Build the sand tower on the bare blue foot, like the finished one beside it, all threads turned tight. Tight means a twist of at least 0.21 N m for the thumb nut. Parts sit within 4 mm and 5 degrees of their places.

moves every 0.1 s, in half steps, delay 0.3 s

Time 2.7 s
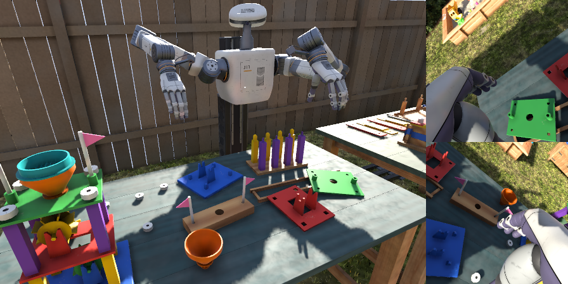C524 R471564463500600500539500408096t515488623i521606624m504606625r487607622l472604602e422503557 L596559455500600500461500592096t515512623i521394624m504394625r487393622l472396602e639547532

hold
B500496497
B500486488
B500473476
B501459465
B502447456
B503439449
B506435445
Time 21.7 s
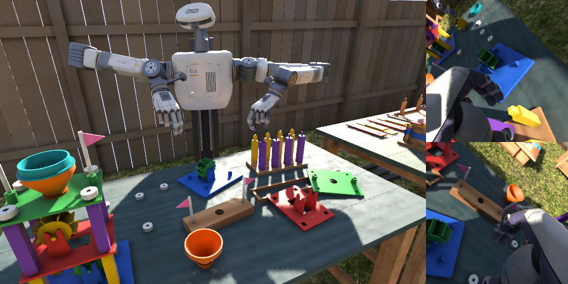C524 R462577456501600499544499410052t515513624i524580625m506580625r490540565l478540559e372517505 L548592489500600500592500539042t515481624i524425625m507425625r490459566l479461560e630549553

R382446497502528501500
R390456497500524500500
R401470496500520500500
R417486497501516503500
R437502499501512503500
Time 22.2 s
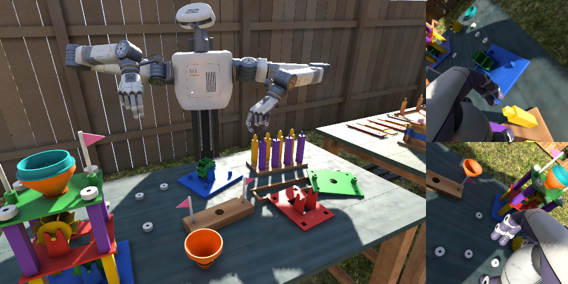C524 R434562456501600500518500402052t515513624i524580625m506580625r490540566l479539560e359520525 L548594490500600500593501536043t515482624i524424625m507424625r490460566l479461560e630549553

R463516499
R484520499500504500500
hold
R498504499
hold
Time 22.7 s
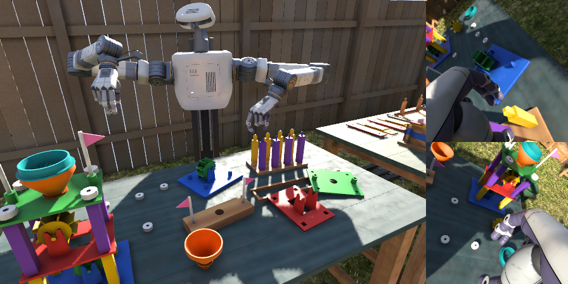C524 R415559456500600500506500400052t515513624i524580625m506580625r490540566l479539560e353528535 L548594490500600500593500536043t515482624i524424625m507424625r490460566l479461560e630549553

hold
L489500495501510498500
L480504490501520498500
L480524490500520500500
L490548493
L496562499502504501500
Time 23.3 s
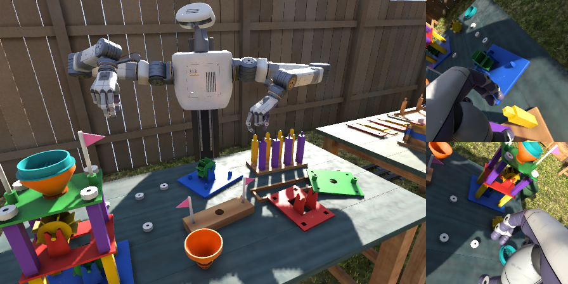C524 R415561456500600500505500400052t515513624i524580625m506580625r490540566l479539560e353529535 L547594490500600500594500535043t515482624i524424625m507424625r490460566l479461560e629550552

L500562500
L502548501
L500532500
L500516500
hold
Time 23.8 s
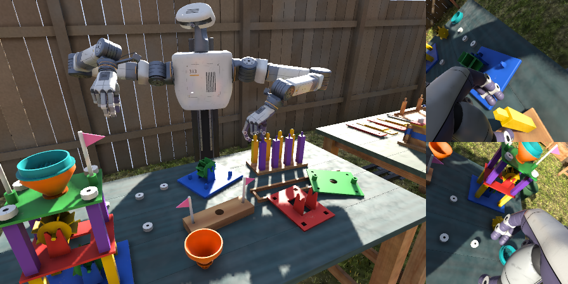C524 R415561455500600500505500400052t515513624i524580625m506580625r490540566l479539560e353529535 L545604488500600501597500525043t515482624i524424625m507424625r490460566l479461560e628555547

L500500500
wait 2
L500500500t500495500i500505500m500505500
L500502500
Lt500495500i500505500m500505500
Lt500496500i500505500m500505500
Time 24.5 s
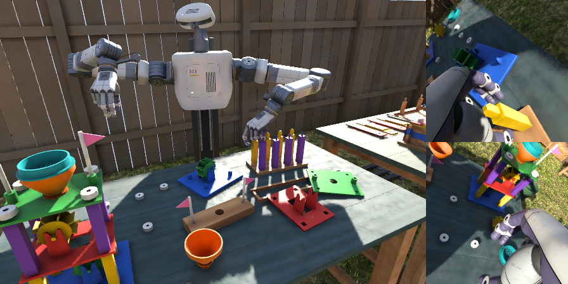C524 R415561455500600500505500400052t515513624i524580625m506580625r490540566l479539560e353529535 L545609488500600501597500526043t515482624i524424625m507424625r490460566l479461560e628556547

Lt500496500i500505500m500505500
Lt500496500i500505500m500505500
Lt500496500i500505500m500505500
Lt500496500i500505500m500505500
Lt500496500i500505500m500505500
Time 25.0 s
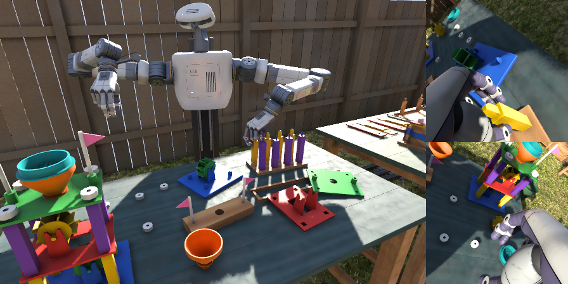C524 R415561455500600500505500400052t515513624i524580625m506580625r490540566l479539560e353529535 L545609488500600501597500526027t515475624i524433625m507433625r490460566l479461560e628556547

Lt500501500i500503500m500505500
Lt500495499i500502499m499502499
Lt501487496i499504498m499504497r500500498l500500498
Lt502480494i499507498m499506497r500500497l501500497
L500496500t502481494i499508497m500507496
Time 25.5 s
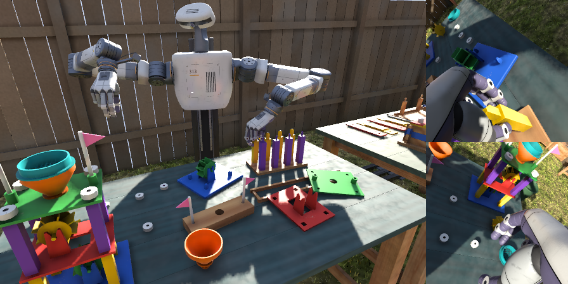C524 R414561455500600500505500400052t515513624i524580625m506580625r490540566l479539560e353529535 L545609488500600501597500526020t515474625i524438626m507439626r490460566l479461560e628556547

L500486500i499510497m500509497r500500497l501499497
L500472500i498510497r500500497
L497460501t501482495i498509497l500500498
L481452509r500500497l500500498
L452448519
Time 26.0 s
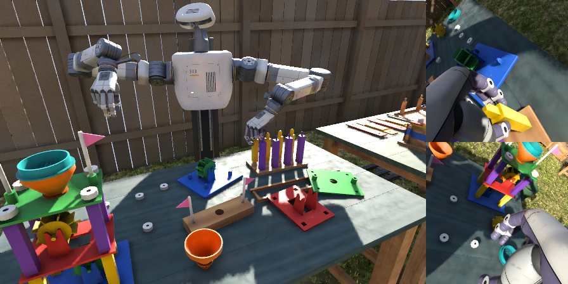C524 R415561455500600500505500400052t515513624i524580625m506580625r490540566l479539560e353529535 L545607488500600501597500526017t515470624i524438625m507439625r490460562l479460556e628556547

L417450525r500499497l500499498e478510435
L384454523
L366464513500498500500
L358472500500496500500r500499498l500499498
L358480477500486500500
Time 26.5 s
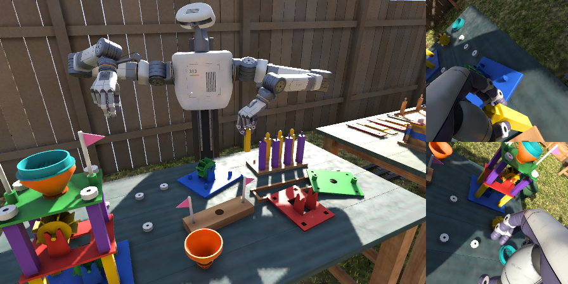C524 R415561455500600500505500400052t515513624i524580625m506580625r490540566l479539560e353529535 L534596492500600501597500526017t515471624i524438625m507439625r490459558l479459553e626555542

L361486457500470500500
L370494435499456502500m499509496r499498499
L381502417499448502500e377506403
Re501494503 L398514404499450502500e388504428
L417522395497454501500
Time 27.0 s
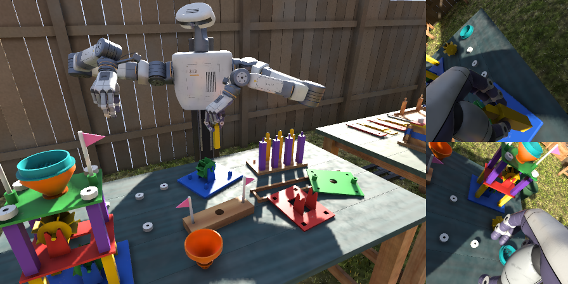C524 R415561455500600500505500400052t515513624i524580625m506580625r490540566l479539560e353528535 L500590487501600501593499538017t515470624i524438625m507439625r490458556l478458551e604563507

L439532399497466501500
L460536414
L476540436500494500500
L490538459
L496530480
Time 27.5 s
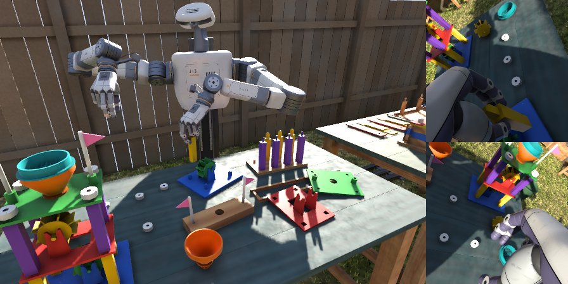C524 R414561455500600500505500400052t515513624i524580625m506580625r490540566l479539560e353528535 L478594464500600500574500568017t515471624i523438625m506439625r490457556l478458551e578565489

L500516492
hold
hold
hold
L500506500500502500500
